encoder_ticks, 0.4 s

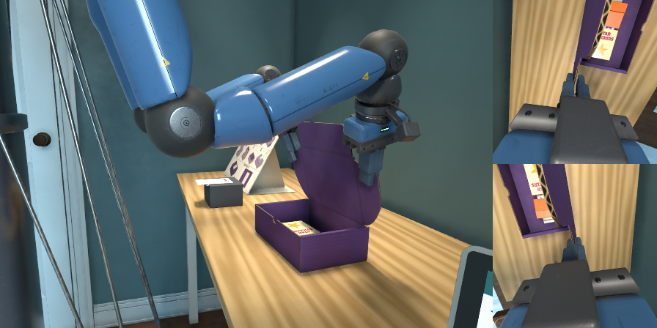R joints 5 10 105 19 -102 -90, 532 -183 186, 23 31 -92, 97 -1 24, 2. L joints -5 11 104 17 -99 -83, 537 109 186, 22 -31 -92, -97 1 -24, 9. Torso joints 762. Base. Camera 97 -676 309, 35 92 -16, 93 -36 0
2105,2160,3239,2269,893,1020,2,1989,2169,3227,2243,927,1106,9,762,0,0,2048

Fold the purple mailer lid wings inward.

2100,2114,3286,2259,942,1168,0,1979,2126,3272,2227,971,1255,0,762,0,0,2048
